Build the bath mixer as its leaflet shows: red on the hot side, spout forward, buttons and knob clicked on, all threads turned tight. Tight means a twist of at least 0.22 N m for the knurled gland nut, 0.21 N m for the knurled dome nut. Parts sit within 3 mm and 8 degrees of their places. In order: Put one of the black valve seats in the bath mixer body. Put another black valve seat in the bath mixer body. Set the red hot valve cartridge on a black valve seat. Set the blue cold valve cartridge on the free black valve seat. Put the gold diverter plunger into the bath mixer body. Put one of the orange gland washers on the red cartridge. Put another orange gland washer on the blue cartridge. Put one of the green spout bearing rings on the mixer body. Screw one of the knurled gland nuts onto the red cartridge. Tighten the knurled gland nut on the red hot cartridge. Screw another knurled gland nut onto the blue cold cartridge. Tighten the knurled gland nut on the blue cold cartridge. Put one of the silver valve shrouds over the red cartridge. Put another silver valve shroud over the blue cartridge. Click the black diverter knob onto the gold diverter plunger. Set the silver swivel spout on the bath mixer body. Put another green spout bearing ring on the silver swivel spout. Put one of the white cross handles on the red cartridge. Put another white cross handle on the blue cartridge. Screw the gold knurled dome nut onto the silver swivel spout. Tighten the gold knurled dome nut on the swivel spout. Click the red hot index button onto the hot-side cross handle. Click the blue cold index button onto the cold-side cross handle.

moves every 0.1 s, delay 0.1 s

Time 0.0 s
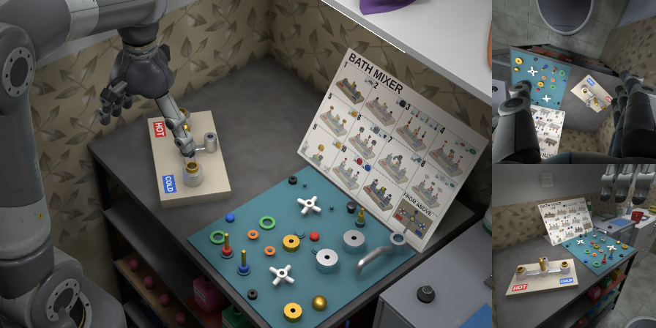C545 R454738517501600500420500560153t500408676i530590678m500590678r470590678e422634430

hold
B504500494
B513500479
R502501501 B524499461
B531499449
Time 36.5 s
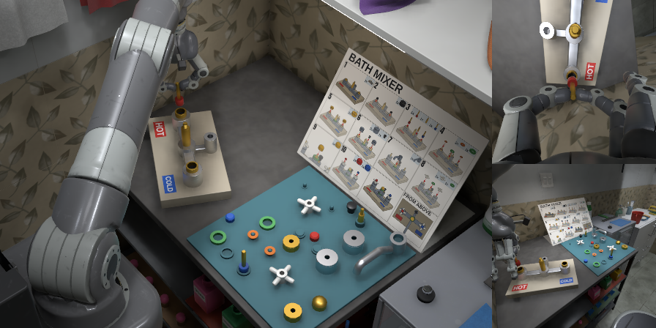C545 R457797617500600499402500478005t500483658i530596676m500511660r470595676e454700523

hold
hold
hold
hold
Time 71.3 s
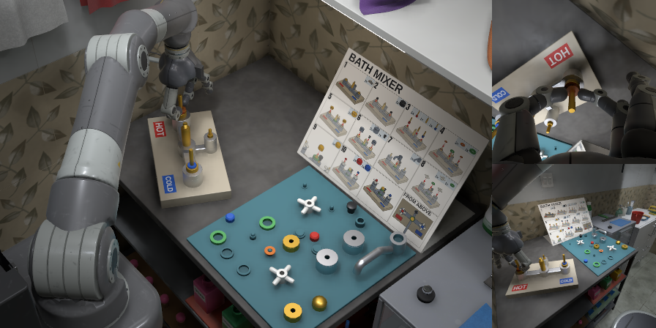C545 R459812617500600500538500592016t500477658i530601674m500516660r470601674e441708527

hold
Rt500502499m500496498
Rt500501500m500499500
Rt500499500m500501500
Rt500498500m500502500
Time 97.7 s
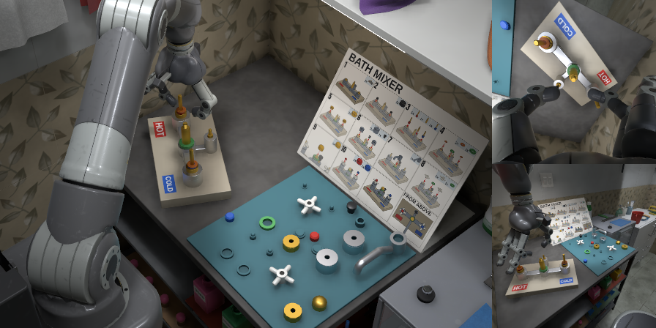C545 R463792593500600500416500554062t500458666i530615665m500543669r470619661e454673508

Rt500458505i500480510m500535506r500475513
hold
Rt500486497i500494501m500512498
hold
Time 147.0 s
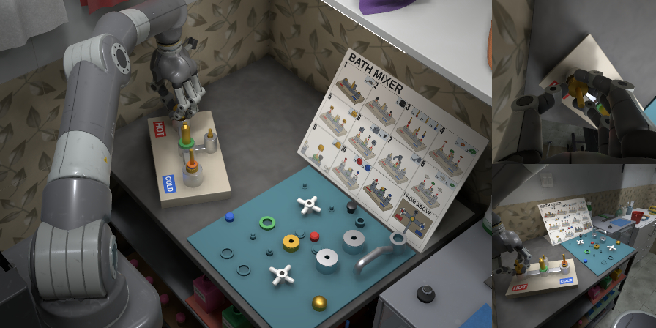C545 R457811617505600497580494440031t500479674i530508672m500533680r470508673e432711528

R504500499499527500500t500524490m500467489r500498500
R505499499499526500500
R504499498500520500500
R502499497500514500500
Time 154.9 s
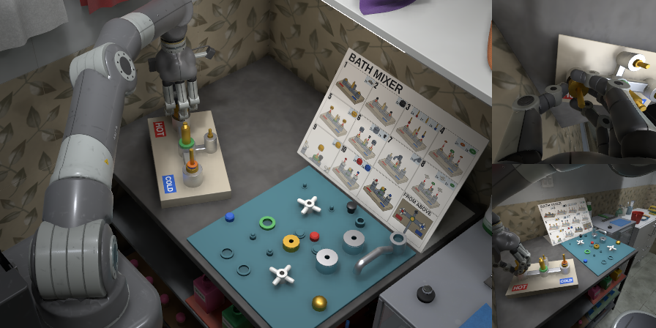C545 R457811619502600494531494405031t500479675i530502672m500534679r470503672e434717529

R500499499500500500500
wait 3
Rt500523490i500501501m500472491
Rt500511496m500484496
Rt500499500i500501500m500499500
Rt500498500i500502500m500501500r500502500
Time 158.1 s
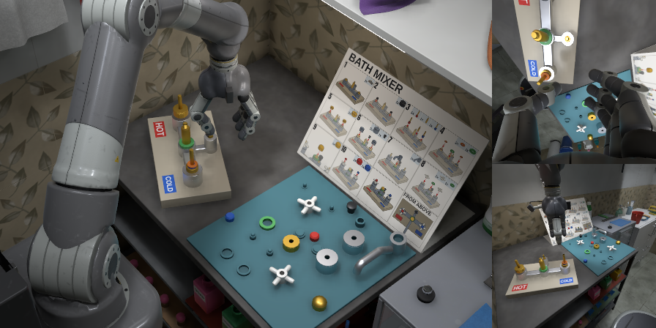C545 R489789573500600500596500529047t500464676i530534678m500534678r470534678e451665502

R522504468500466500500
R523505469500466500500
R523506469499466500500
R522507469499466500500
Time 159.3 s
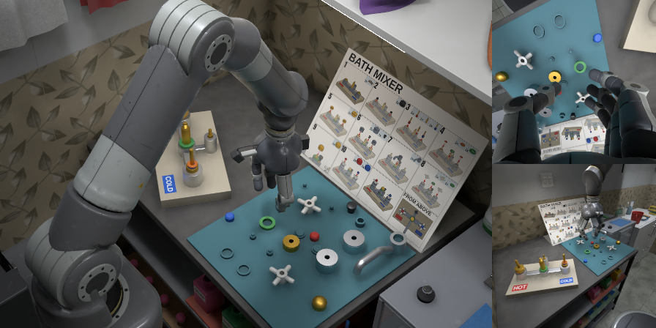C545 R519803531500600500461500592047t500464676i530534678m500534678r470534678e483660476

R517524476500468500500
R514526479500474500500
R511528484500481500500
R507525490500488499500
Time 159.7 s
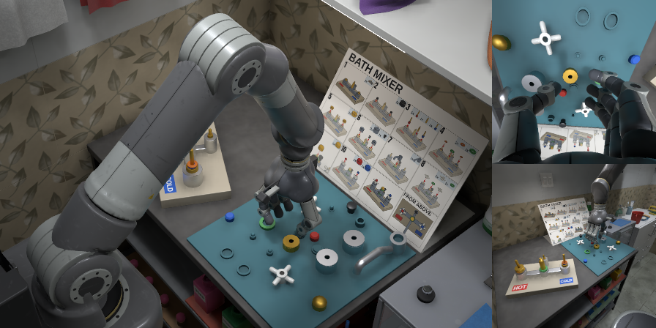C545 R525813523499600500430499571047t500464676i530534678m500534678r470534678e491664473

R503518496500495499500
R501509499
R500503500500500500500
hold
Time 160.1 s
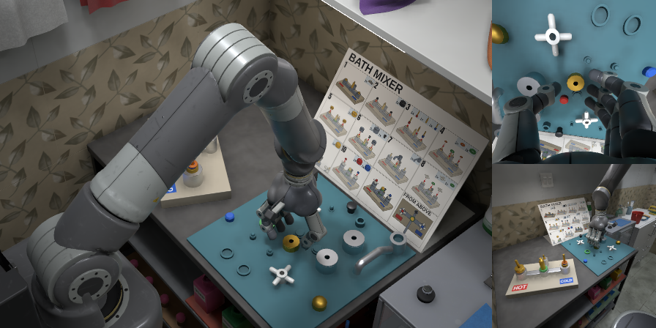C545 R526820521500600500424500565047t500464676i530534678m500534678r470534678e496669474

R500500499
hold
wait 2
R500504501
R500508502
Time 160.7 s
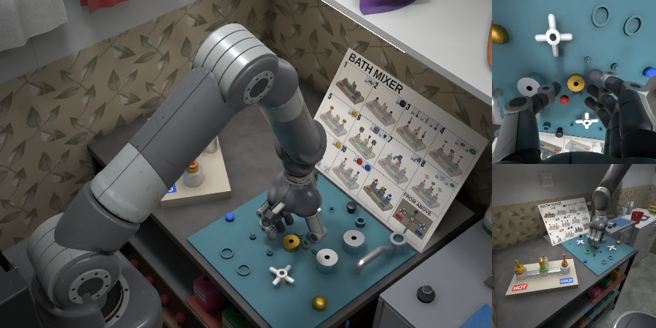C545 R526820521500600500424500565047t500464676i530534678m500534678r470534678e496669474

R500512502
R499514501
R499512500
R500507500
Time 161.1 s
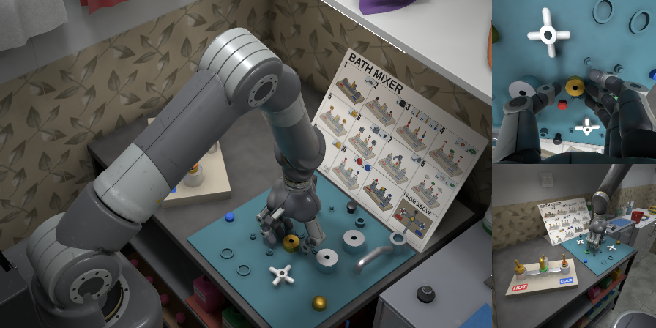C545 R526826522499600500424500565047t500464676i530534678m500534678r470534678e498673477

R500503500
hold
hold
Rt500509500i500491500m500491500r500492500
Rt500502500i500499500m500499500r500499500
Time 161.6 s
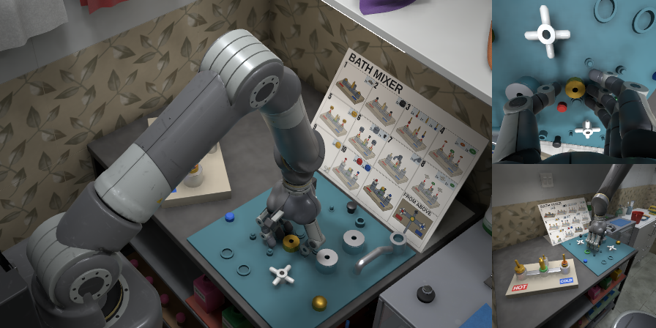C545 R526827521500600500424500565047t500464676i530534678m500534678r470534678e498674477

Rt500507498i500497499m500497499r500497499
Rt500511497i500495499m500494499r500494499
Rt500513497i500493499m500493499r500493499
Rt500510498m500493499
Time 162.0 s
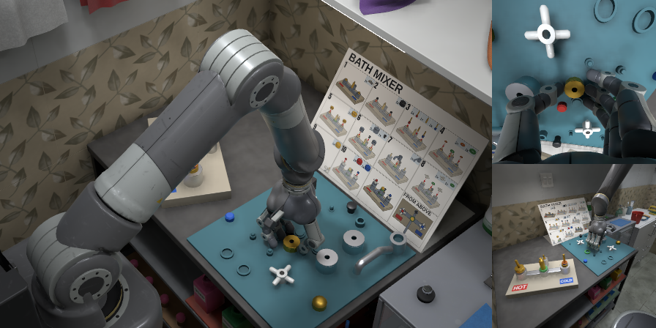C545 R526827522500600500424500565036t500471675i530529678m500530678r470529677e498674477

R499497501t500509498i500496499m500491498r500496499
R498492502i500497499m500488497
R492485507500497500500i500497500r500497500
R482479514500492500500t500508498i500498500
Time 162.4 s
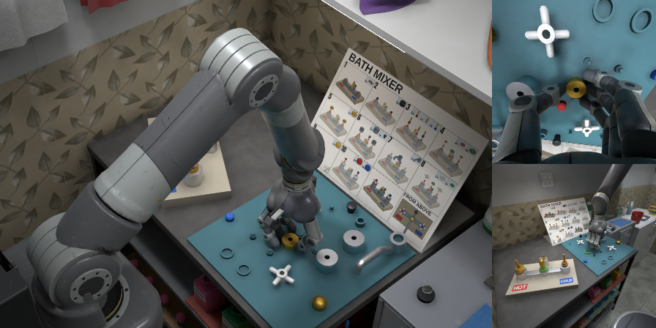C545 R526825522500600500424500565034t500474675i530523677m500531679r470523676e497673477

R473475521500484500500m500487497
R468473525500476500500
R467474526500470500500
R466476526500468500500
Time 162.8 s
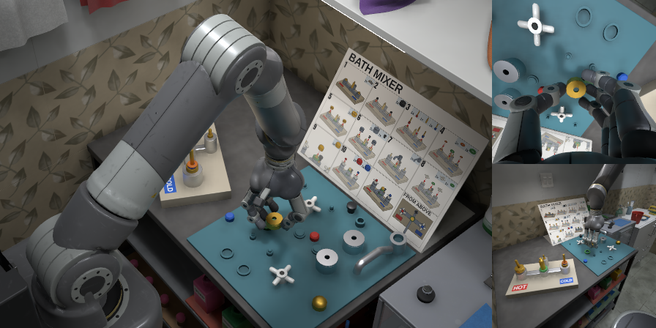C545 R515815531500600500411500545034t500474675i530521677m500531679r470521677e491666477

R466477527500468500500
R466478528500468500500
R466479528500468501500
R467479527500469501500
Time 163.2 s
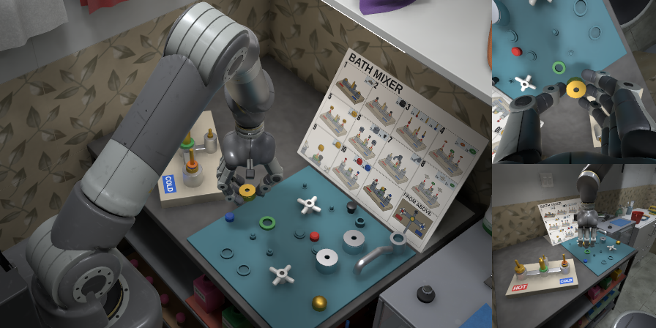C545 R498803544500600500400500490034t500474675i530521677m500531679r470521677e484662478

R466480527500469500500
R465481528500468500500
R465484528500469500500
R468486526500471500500
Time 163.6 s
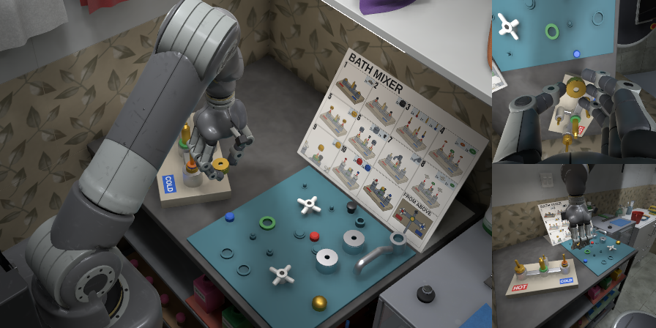C545 R483794557500600500417500444034t500474675i530521677m500531679r470521677e481662482

R471490523500476501500
R474495521500483501500
R481500516500490500500
R489504509500495500500
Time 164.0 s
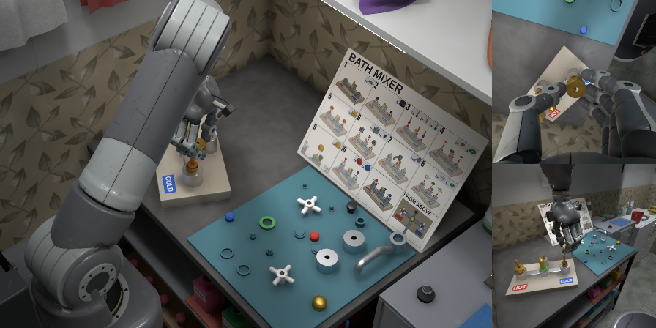C545 R471791566500600500438500421034t500474675i530521677m500531679r470521677e479664486

R495505503
R500503500
hold
hold
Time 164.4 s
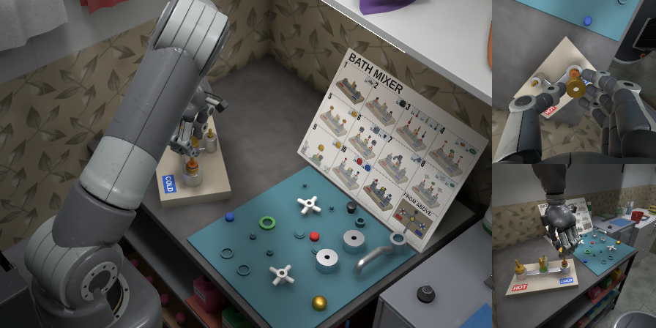C545 R468793568500600500442500419034t500474675i530521677m500531679r470521677e479666489

Ri500499500m500486497r500499500
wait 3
R500501500
R501503501499500501500
R501504502498500502500
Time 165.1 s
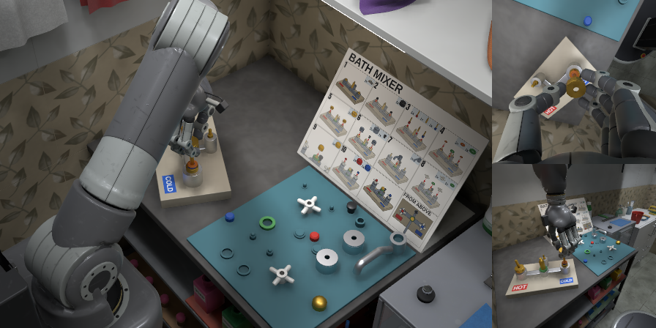C545 R468793568500600500442499419034t500474675i530521677m500531679r470520677e479666489

R501505502497500502500
R500506501497500502500
R500505501
R500505499
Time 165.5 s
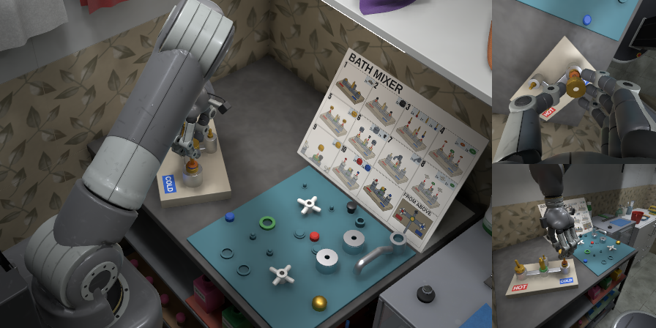C545 R469795569497600496442494419034t500474675i530521677m500531679r470520677e481670492

R500505499
R500505500
R500504500
R500504500t500509498i500499500m500485496
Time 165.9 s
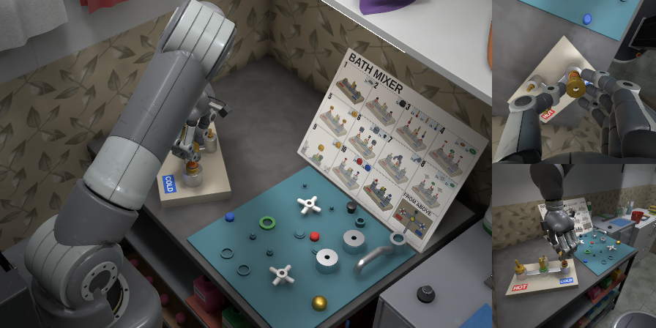C545 R469797569497600496442494419034t500474675i530521677m500531679r470520677e481671492

R500505500
R500505500
R500505500
hold
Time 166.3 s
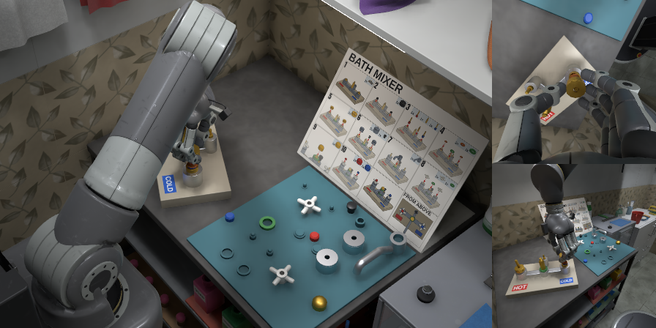C545 R469800569497600496442495419034t500474676i530520677m500531679r470520677e481672493

R500501500
hold
hold
hold
R500505499
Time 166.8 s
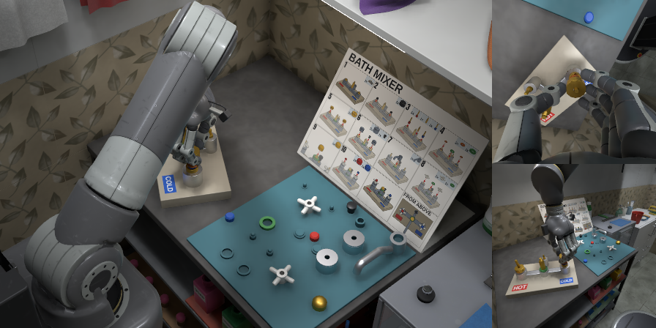C545 R469801569497600496442495419034t500474676i530520677m500531679r470520677e481672494

R500511499
R500516500
R500517500
R500514500
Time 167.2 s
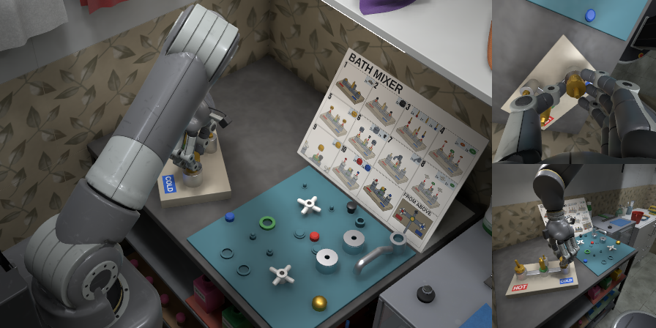C545 R469806569496600496442494419034t500474676i530520677m500531679r470520677e482675495

R500509500
R500504500
hold
hold
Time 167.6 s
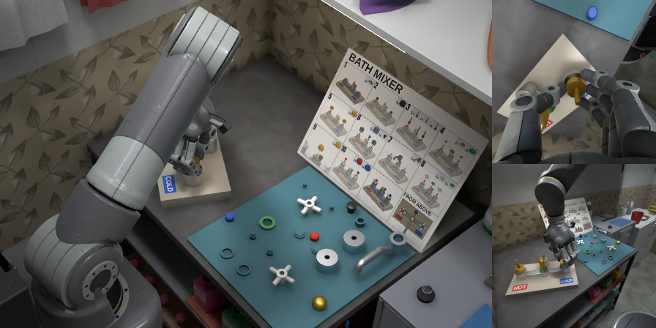C545 R469809569497600496442495419034t500475676i530520677m500532679r470520677e483677497

R501502499500514499500
R501502499501529499500
R501502498501540499500
R501502498500548499500
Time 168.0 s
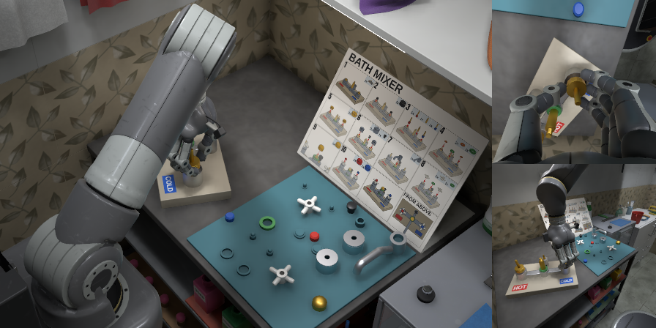C545 R469809569497600498416496446034t500475676i530520677m500531679r470520677e480674497

R501502497500551499500
R500502497500552499500
R500502497500553499500e477490505
R499501497499554499500
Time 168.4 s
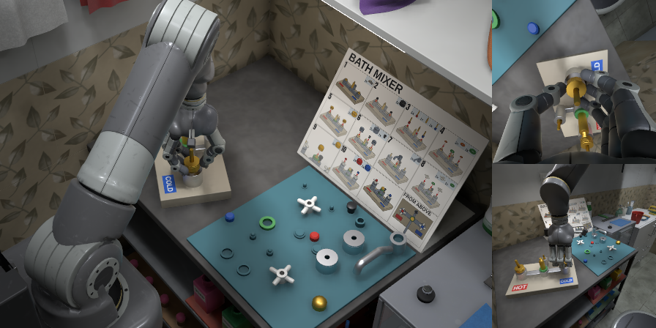C545 R469809568497600501401497513033t500475676i530520677m500531679r470520677e475671497

R498501498499555499500
R498501498499555499500
R498501498499554499500
R498501499498554499500
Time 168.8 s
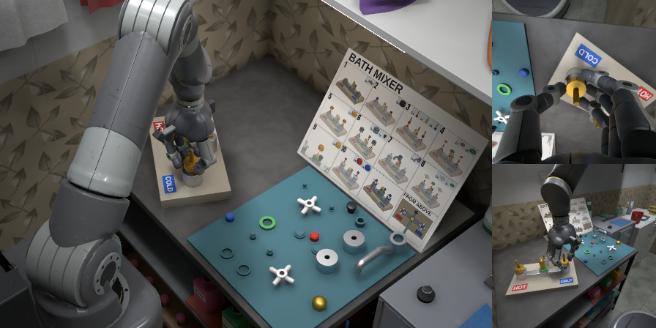C545 R469809567499600501443498582034t500474676i530520677m500531679r470520677e464667500

R497501499499554500500
R497501500500554500500
R498501500499554500500
R498501501499555500500
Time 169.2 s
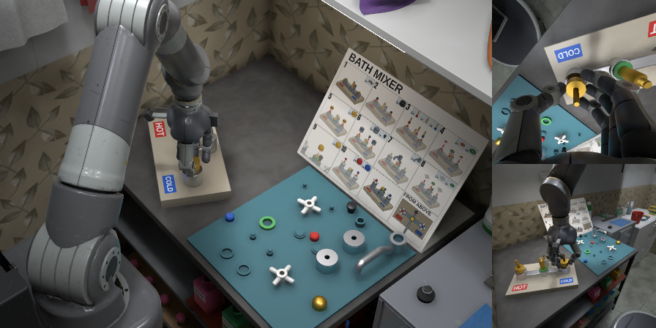C545 R468809567500600501522500598034t500474676i530520677m500531679r470520677e455666502

R498501502500554500500
R498501502500554500500
R498501502500554500500
R499501503500554500500
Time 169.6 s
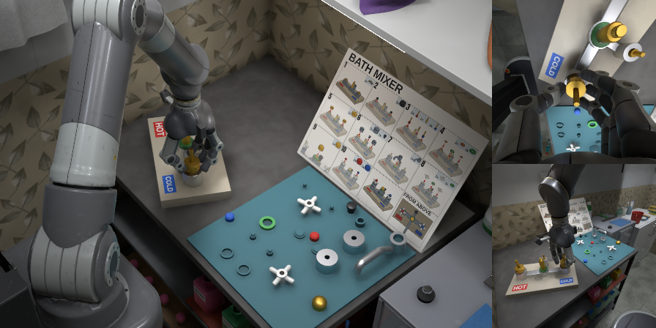C545 R467809567500600500587500549034t500474676i530520677m500531678r470520677e446667505

R499501503500554500500
R500501503500554500500
R500501503500554500500
R500500502500554500500i500499500m500485496r500498500
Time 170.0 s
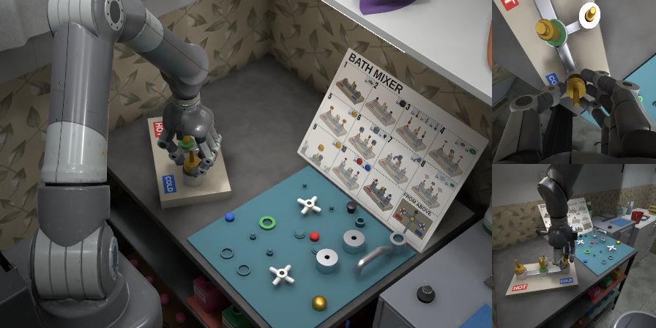C545 R467809568500600500595500468033t500474676i530520677m500530678r470520677e436669507

R501500502500553500500
R501501502500553500500
R501500501500546500500
R501500501500536500500
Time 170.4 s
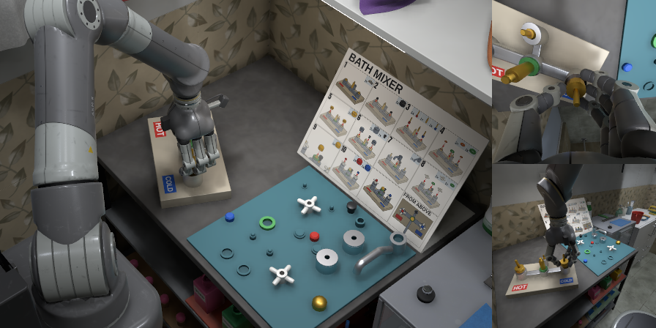C545 R468809568500600500542500409033t500474676i530519676m500531678r470518677e426672510

R500500501500522500500
hold
hold
Rt500508498m500487497
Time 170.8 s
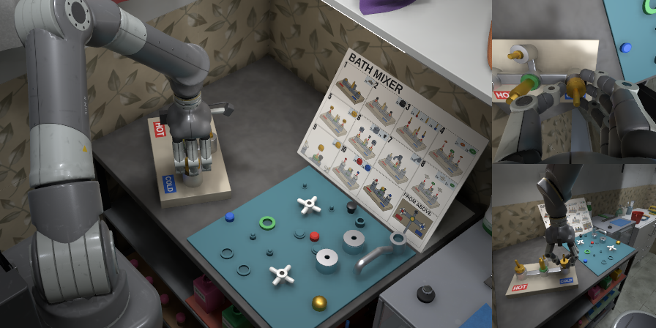C545 R468809568500600500516500401033t500475676i530519676m500531679r470518677e421675511

Rt500503499m500494499
Rt500499500m500501500
R500501501500496500500t500498500i500502500m500501500r500502500
R500501500500485500500t500497500i500504500m500502500r500504500
R500500499501472500500t500495500i500505500m500503500r500505500
R500500499501459500500t500492500i500511501m500506499r500512501
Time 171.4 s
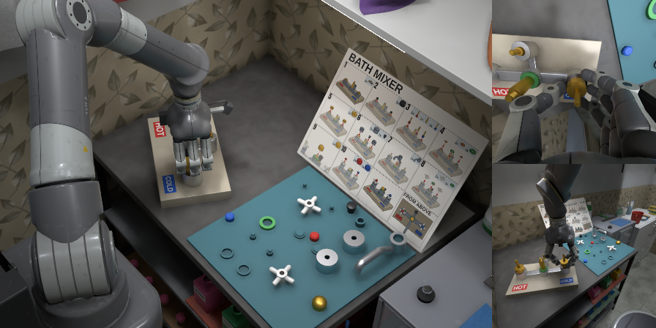C545 R468810569500600500526500403038t500473676i530520676m500534679r470520677e422674511

R500500498500450500500i500510501m500505499r500511501
R500500498499446500500i500508501m500500499
R500499499500445500500m500496500r500504501
R500499499500445501500m500495500
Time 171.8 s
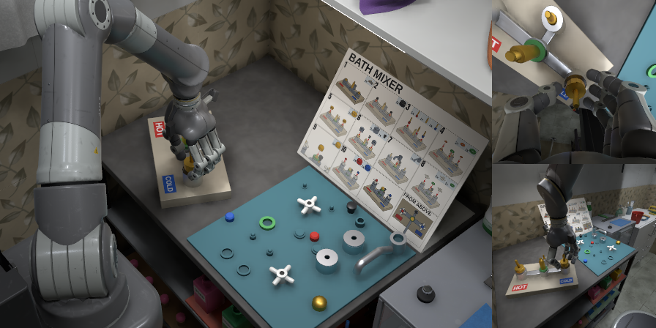C545 R468810568500600500583500445050t500466676i530531677m500538678r470531678e431670509

R500500498500446501500
R500500498500446500500r500501500
R500500498500446500500
R501500499500446500500
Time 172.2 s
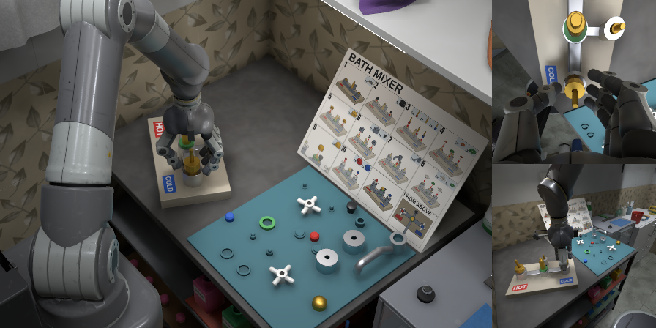C545 R468810568500600500596500526046t500465676i530532678m500534678r470533678e442668506

R501500499500445500500
R501500499500446500500
R501500499500446501500
R501500499500446501500
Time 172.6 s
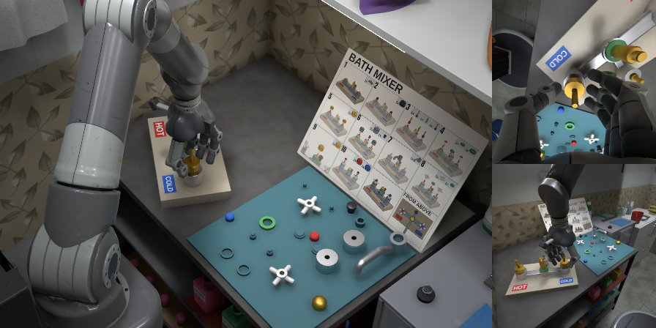C545 R468810567501600500544499590046t500465676i530533678m500534678r470533678e451667504

R501500500500446500500
R501500500500445500500
R501500500500445500500
R501500500500446500500
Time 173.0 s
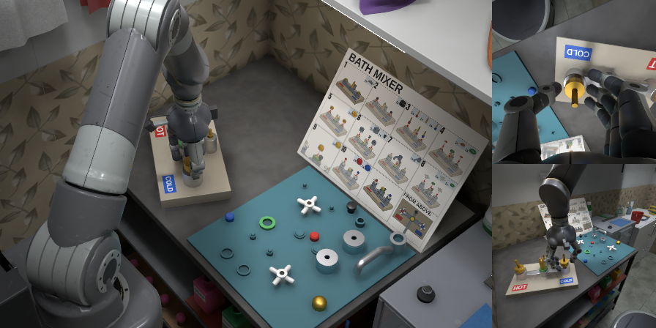C545 R468810567500600500461500592046t500465676i530533678m500534678r470533678e461667501

R500500500500446500500
R500500500500446500500e516505497
R500500500500446500500
R500500501500446500500
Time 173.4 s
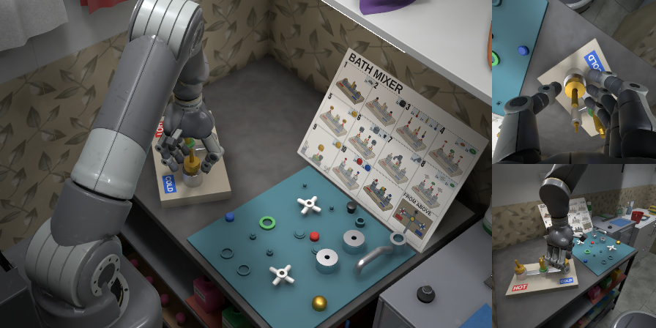C545 R468810568500600500402500522046t500465676i530533678m500534678r470533678e471670498

R501501501500447500500
R500501500500455500500
R500500500500465500500
R500499500500481500500
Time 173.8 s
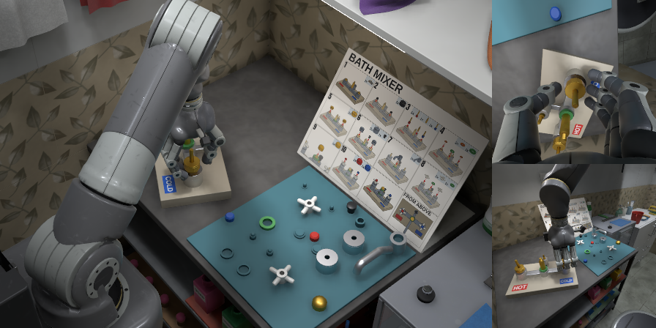C545 R468810568500600500410500456046t500465676i530533678m500534678r470533678e476672497

R500500500
R500500500500500500500
hold
Rt500505500i500497500m500496500r500495500
R500500500t500511500i500490500m500488500r500489500
